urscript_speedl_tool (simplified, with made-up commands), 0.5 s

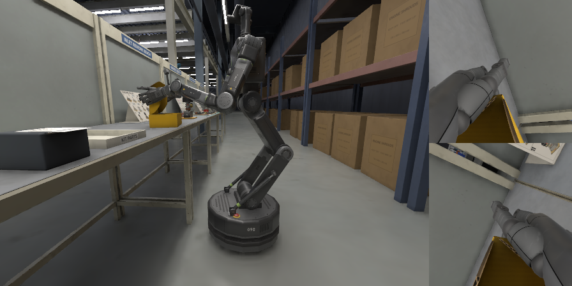R -417 -88 1360, -69 -2 -73, -68 39 63, 0, tips 64 96 80, 23 80 105, 5 85 111, -14 78 106, -30 88 103. L -414 -88 1218, -69 -3 72, 67 -39 63, 0, tips 64 -96 80, 23 -81 105, 5 -84 111, -13 -79 106, -32 -70 92. Base. Camera 938, 0 18 98, 100 2 0

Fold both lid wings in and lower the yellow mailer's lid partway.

right: speedl(in_tool([-0.005, -0.018, -0.005, 0.07, 0.03, -0.05]), a=5)
right: rq_move(255)
right: set_thumb([0.000, 0.000, 0.000])
right: set_index([0.000, 0.000, 0.000])
right: set_middle([0.000, 0.000, 0.000])
right: set_ring([0.000, 0.000, 0.000])
right: set_little([0.000, 0.008, 0.003])
left: speedl(in_tool([-0.001, 0.013, -0.013, 0.00, 0.05, 0.05]), a=5)
left: rq_move(255)
left: set_thumb([0.000, 0.000, 0.000])
left: set_index([0.000, 0.000, 0.000])
left: set_middle([0.000, 0.000, 0.000])
left: set_ring([0.000, 0.000, 0.000])
left: set_little([0.001, 0.001, -0.002])
set_base([0.000, 0.000, 0.000])
